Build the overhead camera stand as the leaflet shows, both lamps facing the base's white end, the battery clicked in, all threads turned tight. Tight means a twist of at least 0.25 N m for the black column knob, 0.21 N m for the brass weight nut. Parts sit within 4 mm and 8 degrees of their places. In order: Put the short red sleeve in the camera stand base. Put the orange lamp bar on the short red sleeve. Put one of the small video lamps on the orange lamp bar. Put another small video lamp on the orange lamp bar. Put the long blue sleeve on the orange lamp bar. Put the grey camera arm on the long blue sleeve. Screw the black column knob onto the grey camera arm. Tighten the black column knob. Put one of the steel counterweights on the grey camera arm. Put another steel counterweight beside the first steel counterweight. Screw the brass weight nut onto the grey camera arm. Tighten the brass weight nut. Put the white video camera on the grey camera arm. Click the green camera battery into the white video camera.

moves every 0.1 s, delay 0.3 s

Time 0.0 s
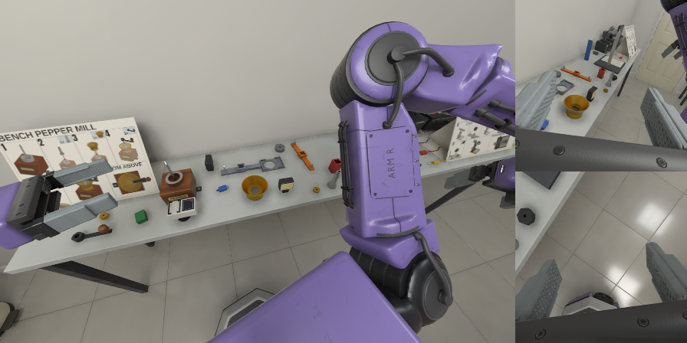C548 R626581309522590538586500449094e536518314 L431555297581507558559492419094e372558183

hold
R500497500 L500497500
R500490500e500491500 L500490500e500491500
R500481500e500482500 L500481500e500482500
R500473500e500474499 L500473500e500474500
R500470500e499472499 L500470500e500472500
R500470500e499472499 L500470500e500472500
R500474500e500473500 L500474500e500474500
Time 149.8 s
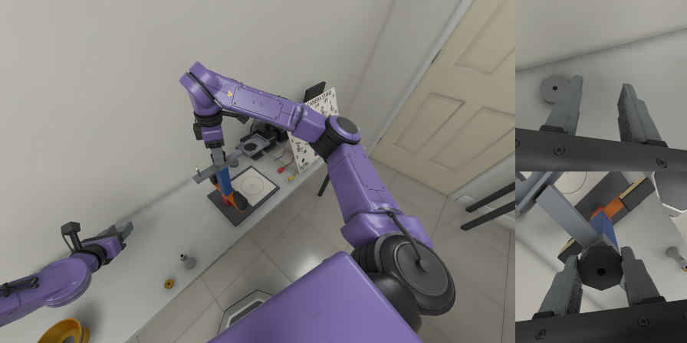C548 R466590347500600500525500403043e544563337 L384633309481557580597500523041e376538214

L500500500
hold
hold
R498499500500502500521 L494504500499497500540
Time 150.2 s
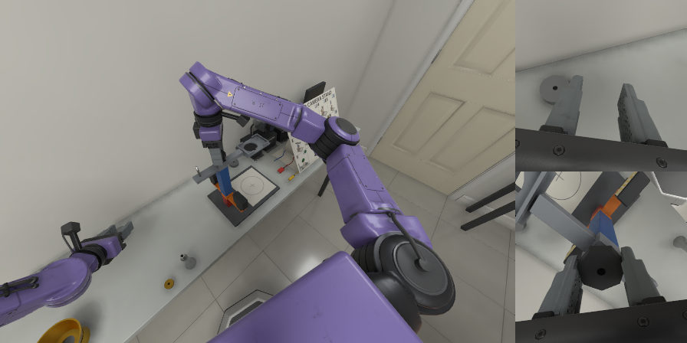C548 R466590347500600500509500400043e544563337 L384633309481557580597500523041e376538214

R498498500 L488508500497495499540
R498490500 L479515500495491499533
R500481500 L473520498493487498500
R501474500 L471524496491485497500
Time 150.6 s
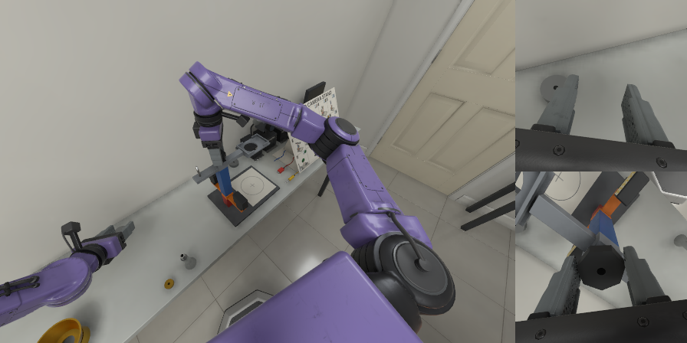C548 R466590347500600500508500400063e544563337 L383634309479558579597500525065e376537215

R501473500500497500500 L472525494491485496500
R500480500500477500500 L477521494492488496500
R500490499500455500500 L483516494494491497500
R500497500500439500500 L491509496
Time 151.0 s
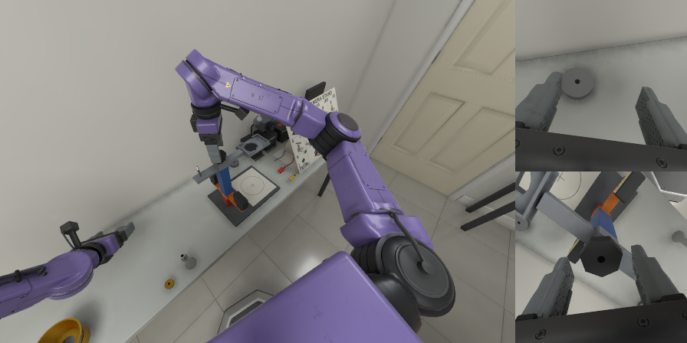C548 R466584347500600500507500400064e544560336 L375641309471565570592500539082e377537221

R501499500500433500500 L496504498
R501499500500432500500 L499501499499499500500
R500499500500431500500
R500500500500431500500
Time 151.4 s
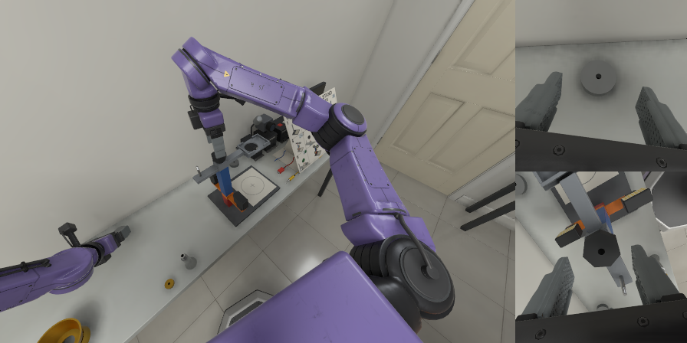C548 R466580347500600500556500417064e544554335 L370646307466570563588500547082e379538226

R500500500500431500500
R500500500500431500500e503493498
R502500500500434500500
R509499499500450500500
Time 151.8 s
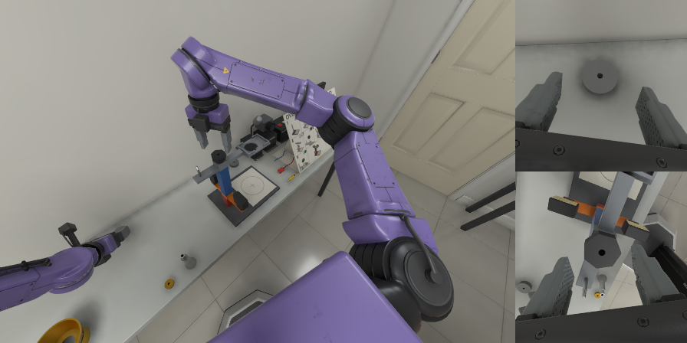C548 R466580347501600500599499484064e545549334 L369646307466571562588500548082e379537227

R520499499500468500500
R536499499500478500500
R549500498500480500500
R555504498500478500500 L501499500
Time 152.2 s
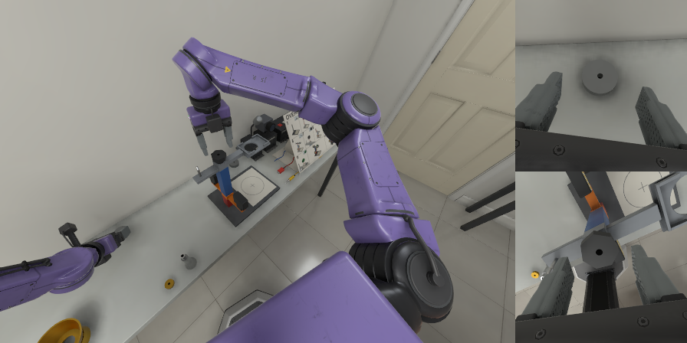C548 R467581347501600500586499552064e547547334 L369646307466571562588500548082e379538227

R555510498499477500500
R550519498499477500500
R545527498499477499500
R540537498500478499500
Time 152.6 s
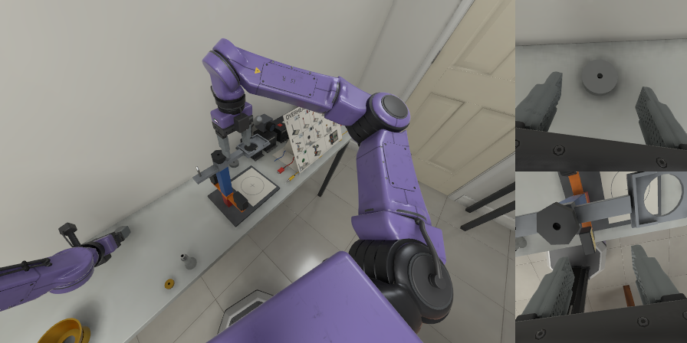C548 R483581347500600501570499572064e561547333 L369646307466571562588500548082e379538227

R534543499500478499500
R527540499500482500500
R519532499500486500500
R511519499500492500500
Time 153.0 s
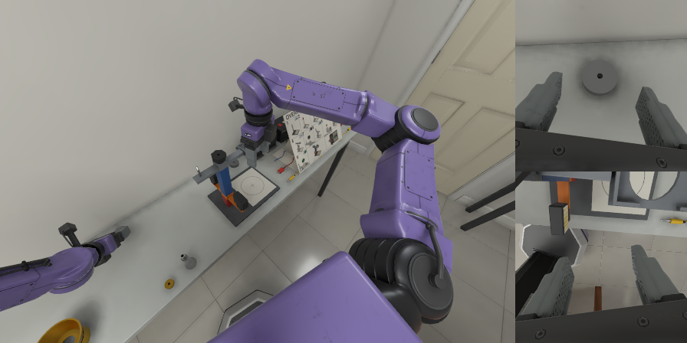C548 R498591346500600501548499588064e577552329 L369646307466571562588500548082e379538227

hold
hold
hold
hold
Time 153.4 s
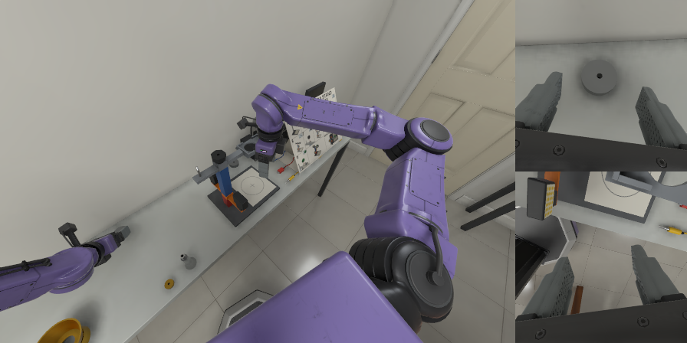C548 R505601346500600501533499594064e586558326 L369646307466571562588500548082e379537227

Re499503500 L498505504
L495512508
L493519513
L491522516
L491522517
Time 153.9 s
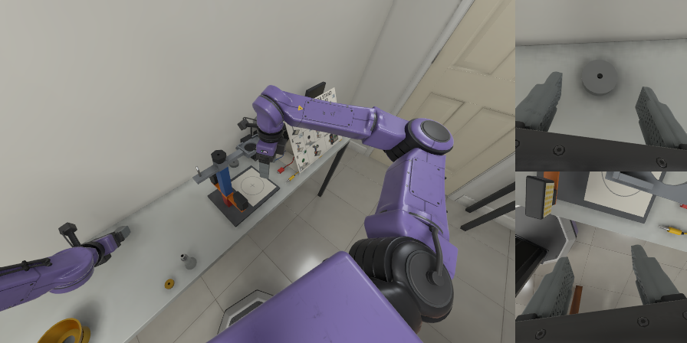C548 R505601346500600501533499594064e586558326 L369646307466571562588500548082e379538227

L491520516
L493516513
L495512510
L497507506
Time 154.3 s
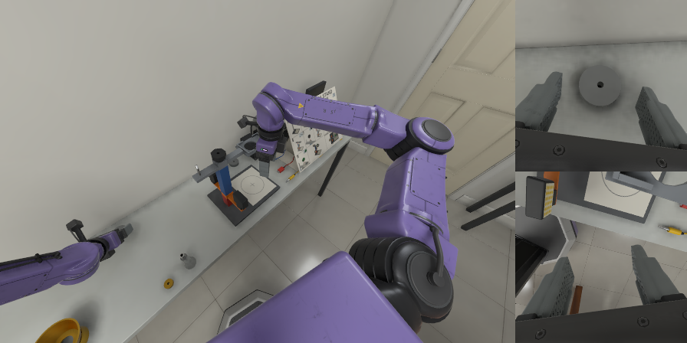C548 R505600346500600501533499594064e586557326 L366652312466571562588500548082e378543232

hold
hold
L500500500500500500460
L500500500500500500460
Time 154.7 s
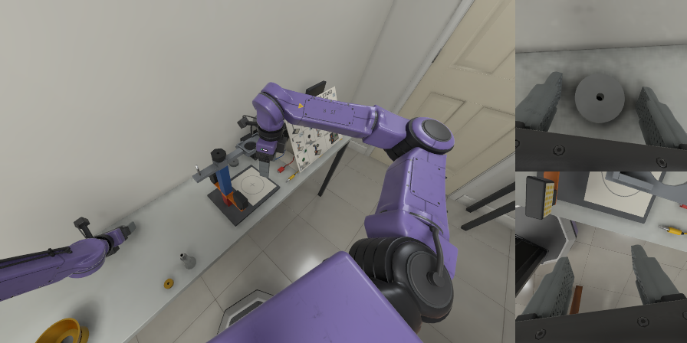C548 R505600346500600501533499594064e586557326 L364657316466571562588500548082e378548235

L499500500500500500460
L499500500500500500490
L499500500500500500490
L500500500500500500490
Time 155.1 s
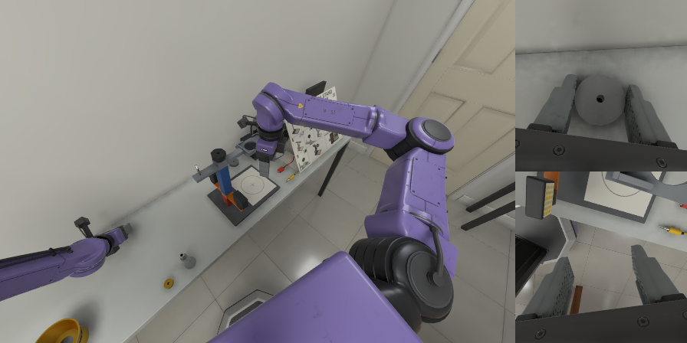C548 R505600346500600501533499594064e586557326 L364657316466571562588500548051e378548235

hold
L500500500
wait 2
L500499500
L500494500
L500488500
L500479500
L501473500
L501473500
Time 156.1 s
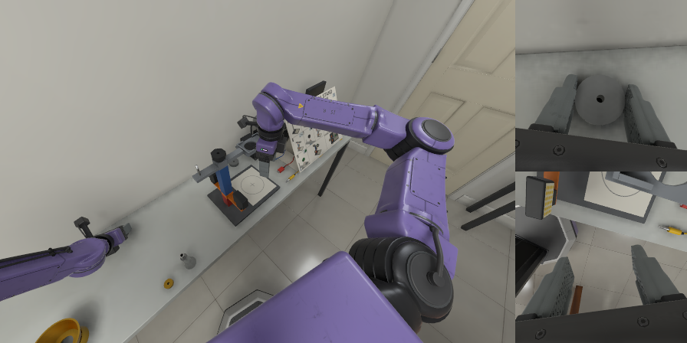C548 R505600346500600501533499594064e586557326 L364657316466571562588500548052e378548235

L500478500e508480497
L500486500
L500493500
hold
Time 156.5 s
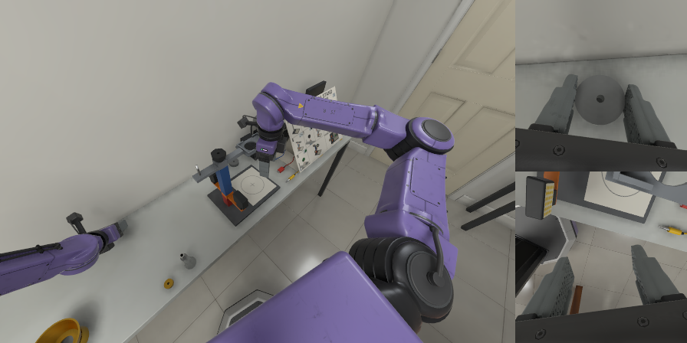C548 R505600346500600501533499594064e586557326 L364649316466571562588500548052e379542233

hold
hold
Le496504495
Le489511486
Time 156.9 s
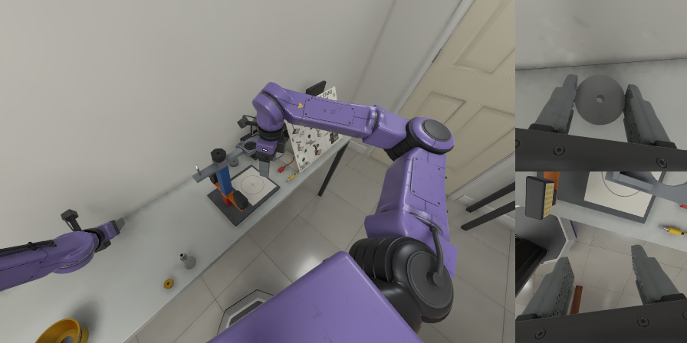C548 R505600346500600501533499594064e586557326 L364646316466571562588500548052e381539233

Le482519477
Le479525472
Le480529472
Le482531472
Le484533472
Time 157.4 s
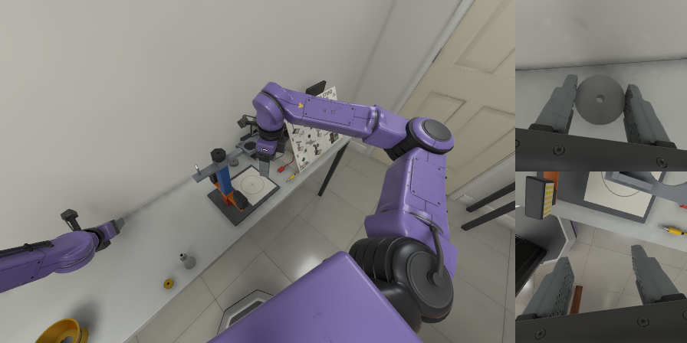C548 R505600346500600501533500594064e586557326 L364646316466571562588500548052e378541229

Le486534472
L503496501e490529478
L508489505501501500500
L517479511502502499500
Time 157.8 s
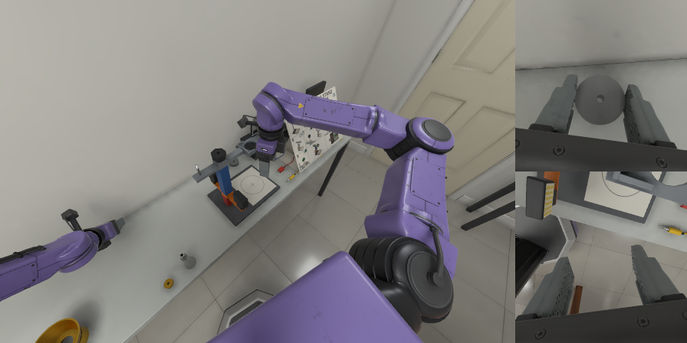C548 R505600346500600501533499594064e586557326 L364646316466571562588500548052e372551220

L528468517502504499500
L537460521502505498500
L542456521502506498500
L544454519502507498500
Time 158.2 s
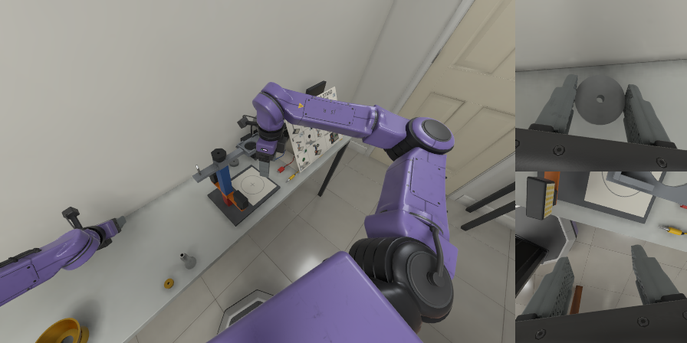C548 R505600346500600501533499594064e586557326 L366643318467571563588499547052e370558215

L546453516502508498500
L548453512501510498500
L549454508501511499500
L550454505500511499500
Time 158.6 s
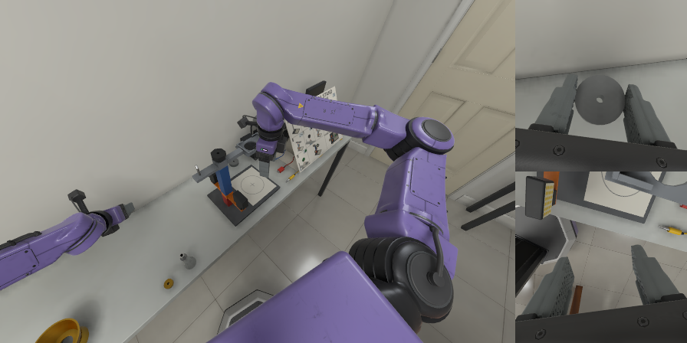C548 R505600346500600501533499594064e586557326 L379629325473570566591496542052e372551218

L551455502500512499500
L552456499500513499500
L552457495500515500500
L552458491500516501500
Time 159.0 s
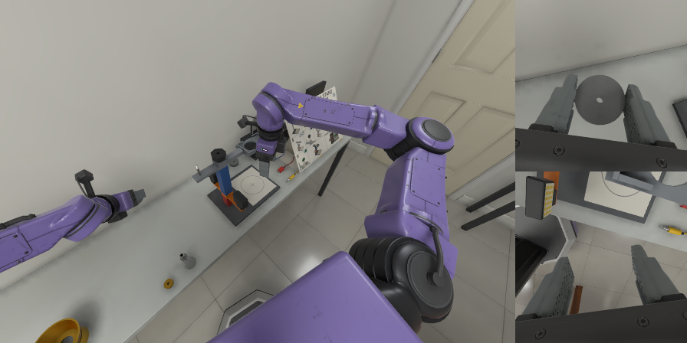C548 R505600346500600501533499594064e586557326 L396613328482569570595495530052e375543219

L553459487500517501500
L554460484500517501500
L554462481499518502500
L553464478499519502500
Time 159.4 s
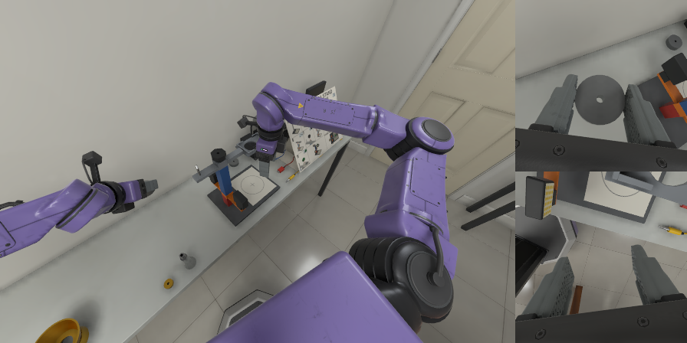C548 R505600346500600501533499594064e586557326 L414599327494570571599494514052e378535218

L552467474500519503500
L547471474500518503500
L538477477500515502500
L526484484500511501500
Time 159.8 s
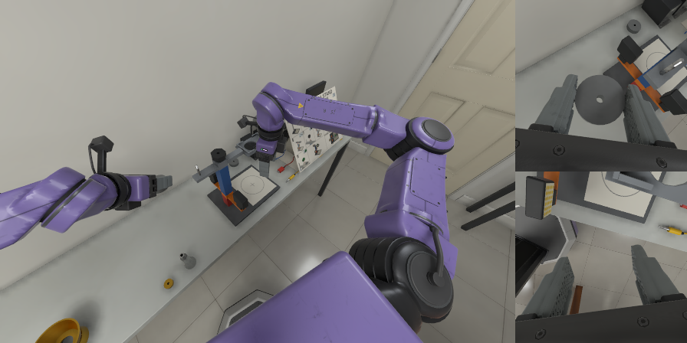C548 R505600346500600501533499594064e586557326 L432586321507570571600497494052e381529215

L514491492
hold
hold
hold
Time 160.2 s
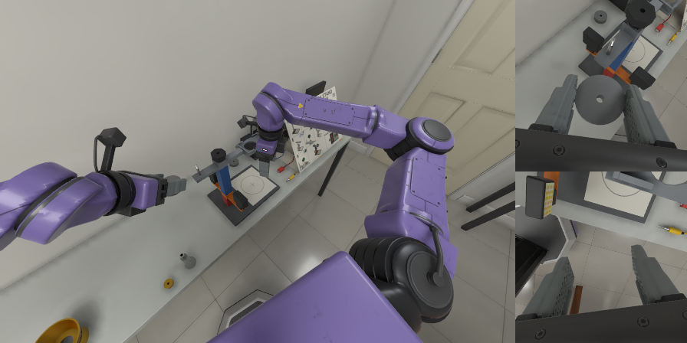C548 R505600346500600501533499594064e585557326 L446577313517571568597500475052e382527213

hold
L502500509
L505501520
L509502534
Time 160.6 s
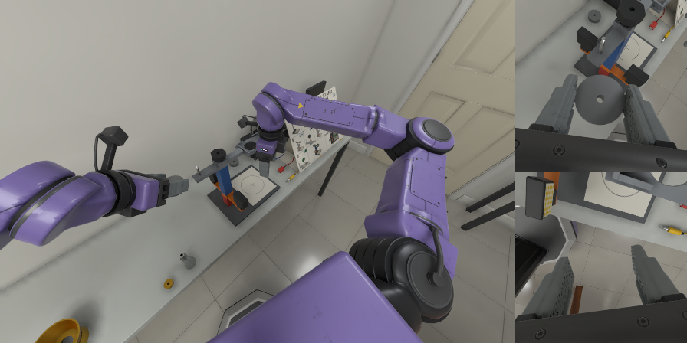C548 R505600346500600501533499594064e586557326 L447576313519571568596500473052e382527212

L511502544
L513503549
L513504548501501500500
L509508536
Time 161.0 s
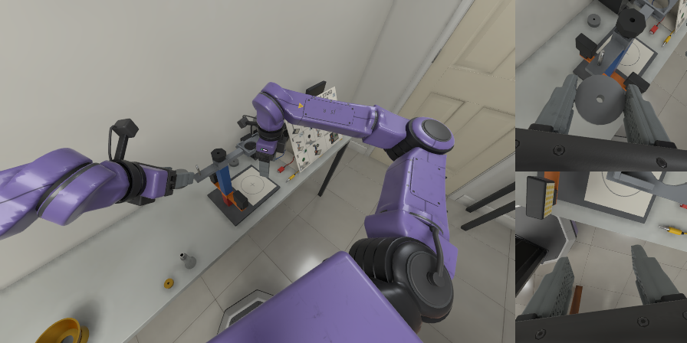C548 R505600346500600501533499594064e586557326 L449577320519571568596500473052e384525218

L505512521
L502513509
L500511502
L500507500
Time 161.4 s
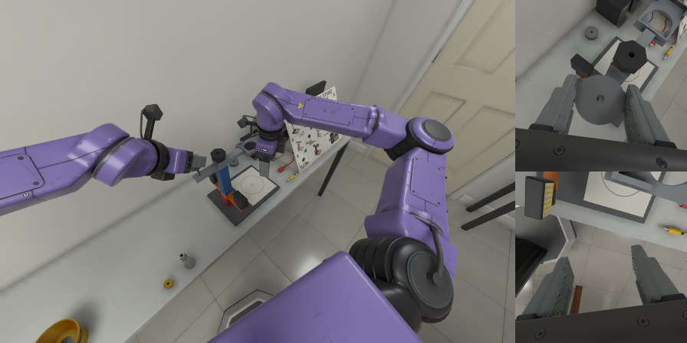C548 R505600346500600501533499594064e585557326 L453579335519571568596500473052e390525232

hold
hold
hold
L500499499
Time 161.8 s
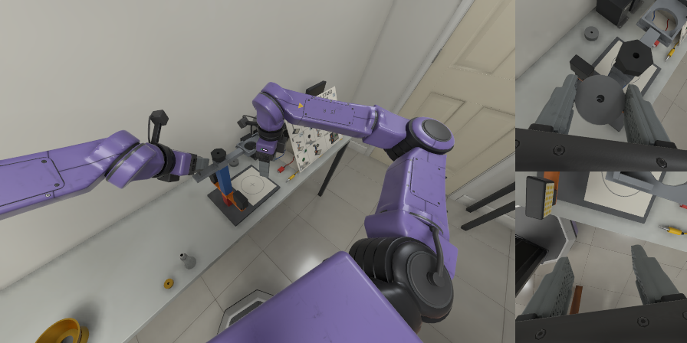C548 R505600346500600501533499594064e586557326 L453583337520571568596500473052e391526235

hold
L500503499
L500509499
L500516499
L500520500
L500521500
L500517500
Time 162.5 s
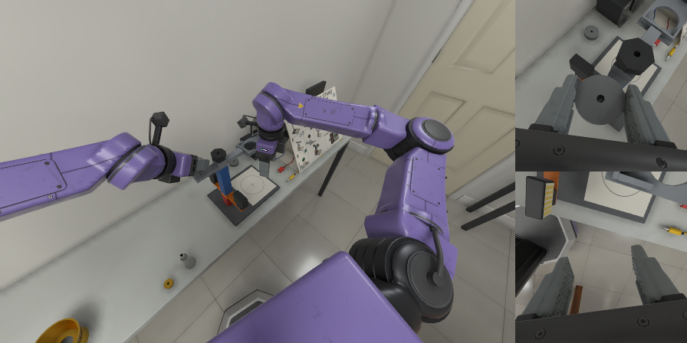C548 R505600346500600501533499594064e586557326 L453585337519571568596500473052e391526236

L500512500
hold
hold
hold
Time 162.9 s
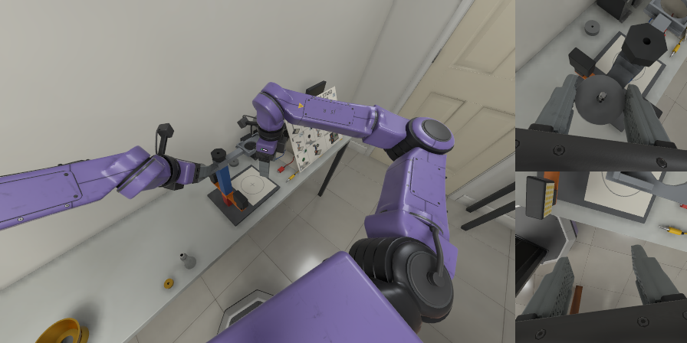C548 R505600346500600501533499594064e586557326 L453591337519571568596500473052e391528238

hold
L500502500500500500519
hold
hold
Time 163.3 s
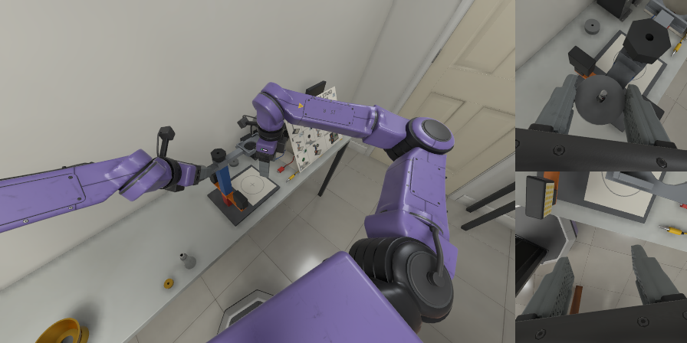C548 R505600346500600501533499594064e585557326 L453592337519571568596500473052e391528238

hold
L499497496
L498491490
L493481485
L487471483
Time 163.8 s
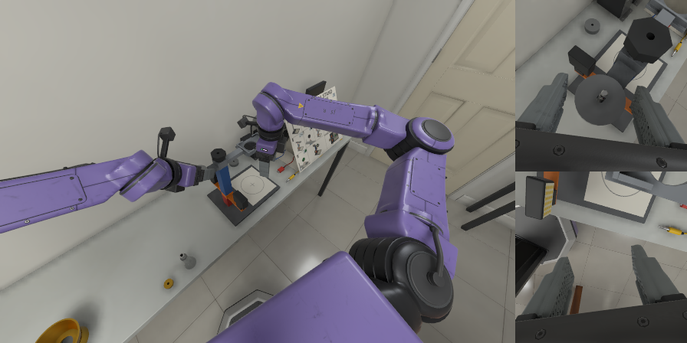C548 R505600346500600501533499594064e586557326 L453593337519571568596500472071e391528238

L476466488
L464466497
L452474506
L444487511
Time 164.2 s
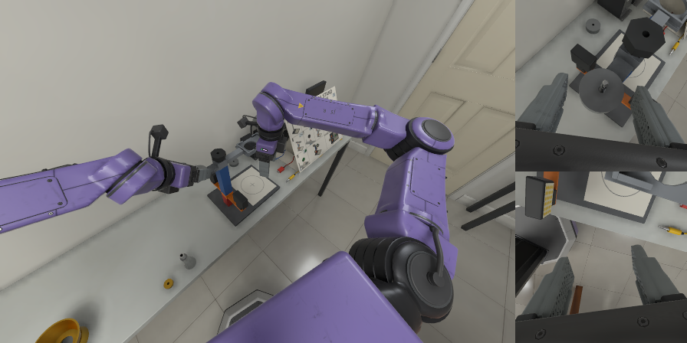C548 R505600346500600501533500594064e585557326 L451588333519570568596500473071e388527233

L440498513
L439503514
L439504514
L440504513
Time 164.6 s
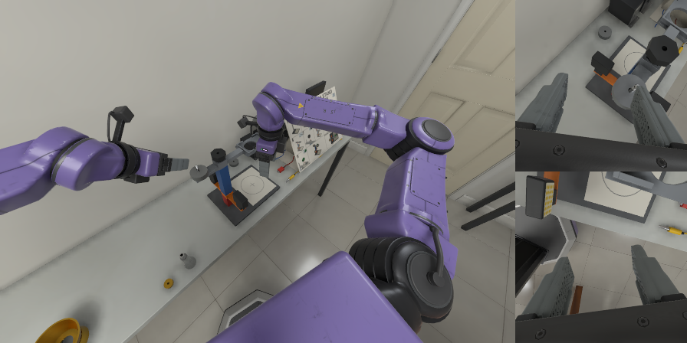C548 R505600346500600501533499594064e585557326 L437578333520570568596500472071e383530224

L446503512
L457502510
L472502506
L485501503
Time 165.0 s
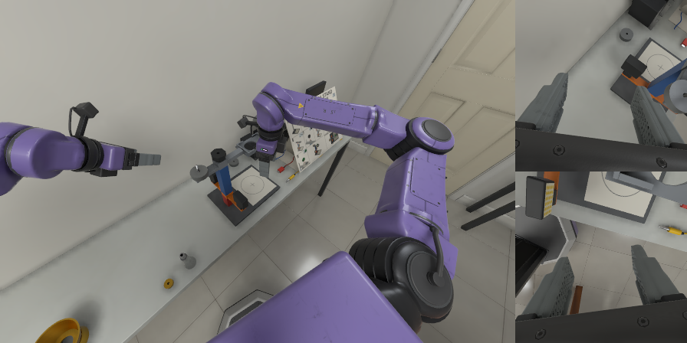C548 R505600346500600501533499594064e586557326 L416579338520571568596500472071e377537221

hold
hold
hold
hold
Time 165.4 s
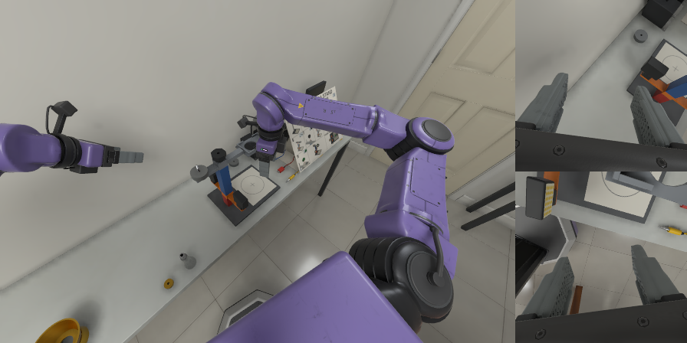C548 R505600346500600501533499594064e586557326 L404580340520571568596500472071e376541221

B501500493
B503500480
R501500500 L502500501 B505500464
B507500451
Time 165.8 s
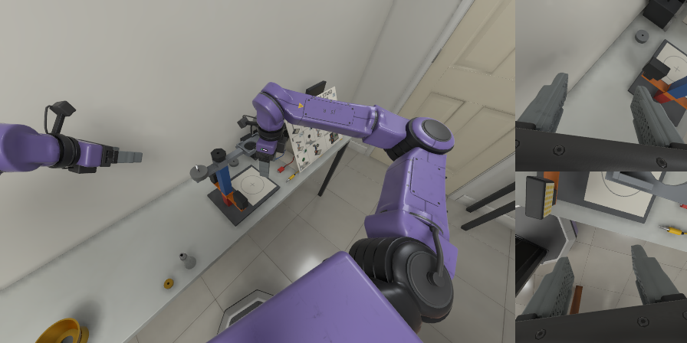C548 R505600346500600501533499594064e586557326 L404580340520571568596500473071e376541221

R503501501 B508500440
B509499433
L501500500 B509499428
R501499500 L501499500 B510499427
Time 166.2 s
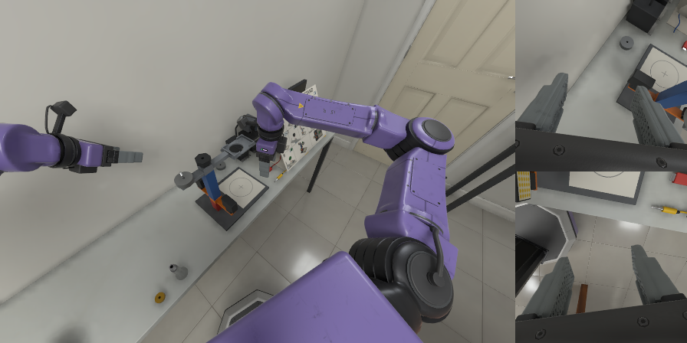C548 R505600346500600501533499594064e584557327 L404580340520570568596500472071e376541218

B510499429
B509499434
L500500500 B508499441
B507500451
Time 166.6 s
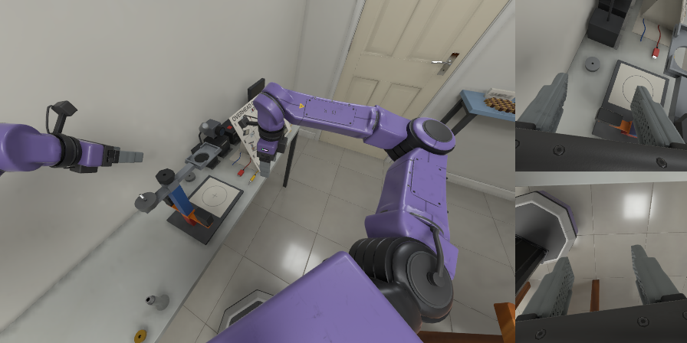C548 R505600346500600501533499594064e583557328 L404580341520571568596500472071e376541217

B505500464
R498500499 L498500498 B502500479
L498500498500500500500 B500500490
L498499497 B497500486
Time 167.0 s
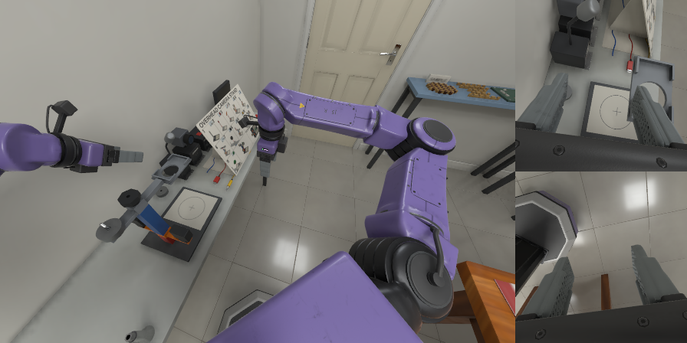C548 R505600346500600501533500594064e584557326 L404580341519571568596500473071e376541219

B492500470
L502499500 B487500452
B484501442
R504499499 B484501438
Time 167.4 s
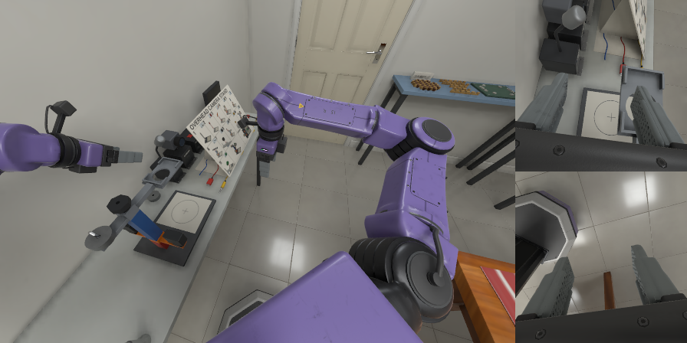C548 R505600346500600501533499594064e585557327 L404580340520571568596500473071e376541220

L501500500 B485501444
B488500456
B493500473
R497500500
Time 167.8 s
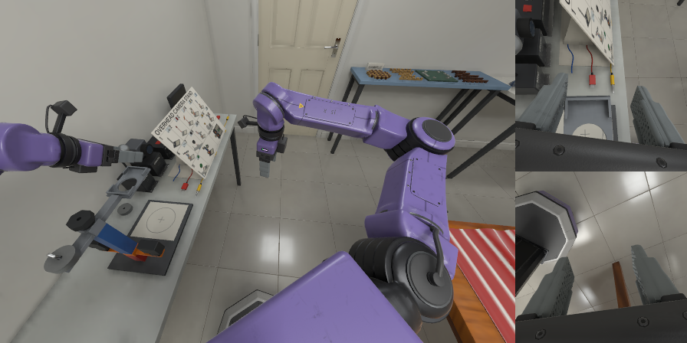C548 R505600346500600501533500594064e582557328 L404580340519571568596500472071e375541219

R497501501 L497501500
hold
R499500500
hold
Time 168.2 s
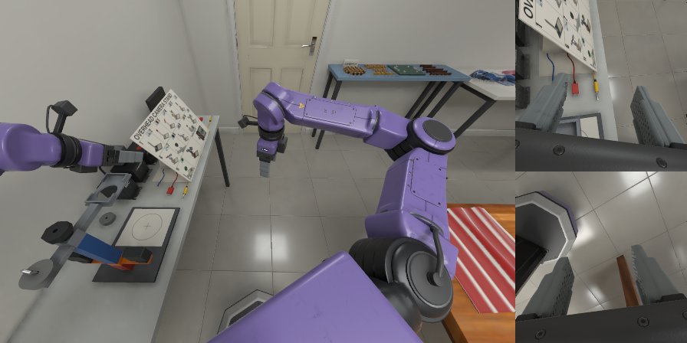C548 R505600346500600501533499594064e586557326 L404580341519571568596500473071e376541221

hold
hold
hold
hold
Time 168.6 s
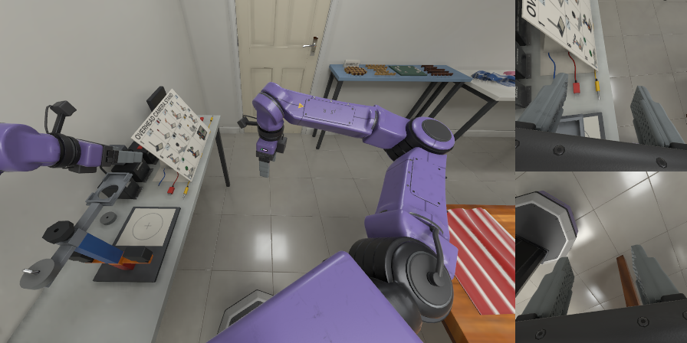C548 R505600346500600501533499594064e586557326 L404580340519571568596500473071e376541221

hold
hold
L493495498499498500511
L483492496498496500500
L464492491497493501500
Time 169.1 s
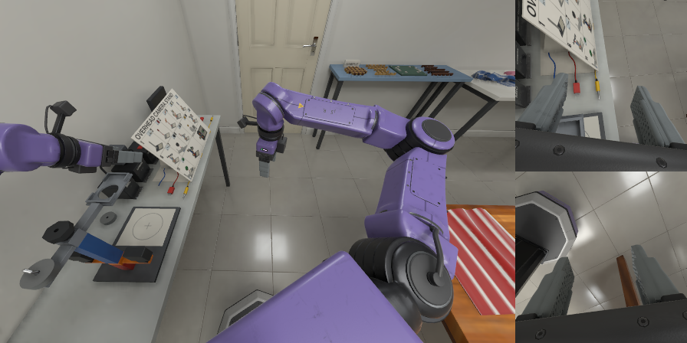C548 R505600346500600501533499594064e586557326 L404580340519571568596500473071e376541221

L449496487496491501500
L437500484495490501500
L433505483494489501500
L434514483493488501500
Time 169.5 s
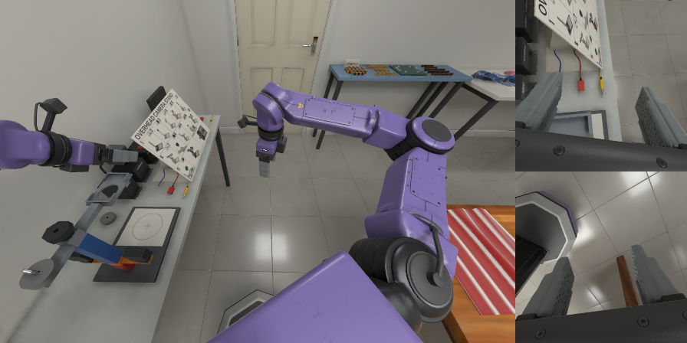C548 R505600346500600501533499594064e585557326 L399578339517572567597500476082e375540219

L438524484493487501500
L446537485493487500500
L455548488493487500500
L466558490493488500500
